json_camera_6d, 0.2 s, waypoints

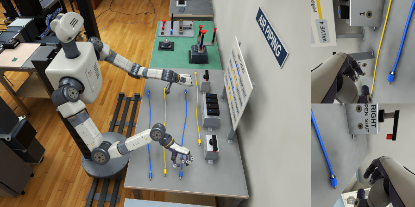R 138 318 1008, 13 99 3, 99 -13 8, 15, tips 17 26 106, 17 68 108, 6 44 74, -10 40 66, -21 39 60. L 219 -139 1428, 26 -2 96, -94 -23 25, 15, tips 17 -26 106, 17 -68 107, 7 -43 74, -10 -40 66, -21 -39 59. Base. Camera 1895, -4 -68 -73
{"right": {"position": [0.138, 0.318, 1.008], "rotation": [-0.086, -0.023, 0.996, 0.988, -0.127, 0.082], "gripper": 0.015, "thumb": [0.017, 0.026, 0.106], "index": [0.017, 0.068, 0.108], "middle": [0.006, 0.044, 0.074], "ring": [-0.010, 0.040, 0.066], "little": [-0.021, 0.039, 0.060]}, "left": {"position": [0.219, -0.139, 1.428], "rotation": [-0.219, 0.973, 0.079, -0.940, -0.232, 0.251], "gripper": 0.015, "thumb": [0.017, -0.026, 0.106], "index": [0.017, -0.068, 0.107], "middle": [0.007, -0.043, 0.074], "ring": [-0.010, -0.040, 0.066], "little": [-0.021, -0.039, 0.059]}, "base": [0.000, 0.000, 0.000]}

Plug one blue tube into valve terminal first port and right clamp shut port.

{"right": {"position": [0.133, 0.352, 1.034], "rotation": [0.084, -0.035, 0.996, 0.996, 0.033, -0.083], "gripper": 0.016, "thumb": [0.017, 0.026, 0.106], "index": [0.017, 0.068, 0.107], "middle": [0.006, 0.044, 0.074], "ring": [-0.010, 0.040, 0.066], "little": [-0.022, 0.039, 0.059]}, "left": {"position": [0.219, -0.117, 1.467], "rotation": [-0.062, 0.997, 0.043, -0.992, -0.066, 0.108], "gripper": 0.016, "thumb": [0.017, -0.026, 0.106], "index": [0.017, -0.067, 0.107], "middle": [0.007, -0.043, 0.074], "ring": [-0.010, -0.041, 0.066], "little": [-0.022, -0.039, 0.059]}, "base": [0.000, 0.000, 0.000]}
